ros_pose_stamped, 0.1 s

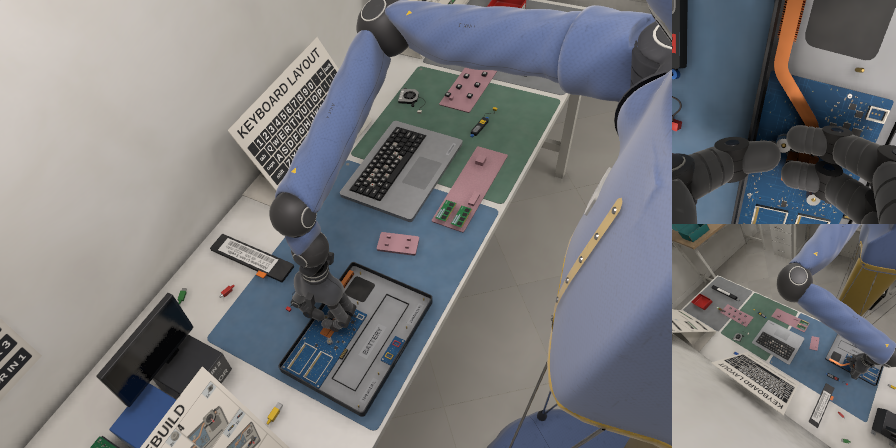R 654 -22 23, 2 5 -100, -100 3 -2, 2, tips 0 -15 159, 15 11 161, -15 9 159. Base. Camera 207 581 1239, 33 -55 -77, -92 -35 -14
pose: {position: {x: 0.6541, y: -0.0225, z: 0.0233}, orientation: {x: -0.698, y: 0.716, z: 0.008, w: 0.025}}
gripper: {position: 0.0023}
thumb: {thumb_x: 0.0000, thumb_y: -0.0145, thumb_z: 0.1589}
index: {index_x: 0.0152, index_y: 0.0115, index_z: 0.1606}
middle: {middle_x: -0.0152, middle_y: 0.0090, middle_z: 0.1590}
base: {forward: 0.0000, left: 0.0000, turn_left: 0.000}

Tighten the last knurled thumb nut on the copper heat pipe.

pose: {position: {x: 0.6564, y: -0.0221, z: 0.0231}, orientation: {x: -0.549, y: 0.836, z: 0.010, w: 0.025}}
gripper: {position: 0.0003}
thumb: {thumb_x: 0.0000, thumb_y: -0.0114, thumb_z: 0.1570}
index: {index_x: 0.0152, index_y: 0.0090, index_z: 0.1591}
middle: {middle_x: -0.0152, middle_y: 0.0091, middle_z: 0.1590}
base: {forward: -0.0001, left: 0.0000, turn_left: 0.000}
